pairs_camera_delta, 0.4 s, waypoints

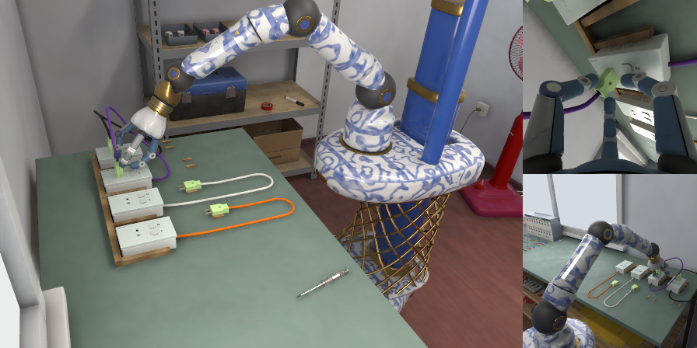R -344 -35 1149, -57 81 12, 77 58 -28, 35, tips 0 -26 146, 22 13 146, -22 13 147. Base. Camera 686, 5 -84 -54

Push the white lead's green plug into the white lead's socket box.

position x=+36 y=-34 z=-10 rotation rx=-10.9 ry=+13.9 rz=+3.7 grip=-1 thumb thumb_x=+0 thumb_y=+0 thumb_z=+0 index index_x=+0 index_y=+0 index_z=+0 middle middle_x=+0 middle_y=+0 middle_z=+0 | base forward=+0 left=+0 turn_left=+0.0
